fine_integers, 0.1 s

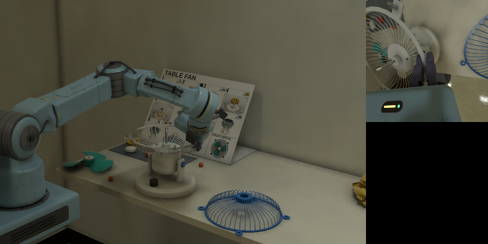R 547 -233 159, 42 34 -84, 7 -94 -34, 6. Camera -748 -1129 735, 77 56 -30, 60 -80 2
54701,-23322,15926,-27178,51,-6233,591

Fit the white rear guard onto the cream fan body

54870,-23258,15926,-27141,-245,-6171,0
